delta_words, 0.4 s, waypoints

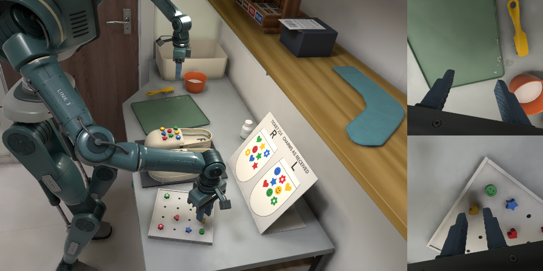R 86 820 674, 0 100 0, -72 0 -70, 24. L -35 688 1319, 0 100 1, 3 -1 100, 60. Base. Camera 868, 6 61 79, 99 -10 0

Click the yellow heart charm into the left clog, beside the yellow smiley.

R right 1 down 20 away 2 tipaway 0 L right 0
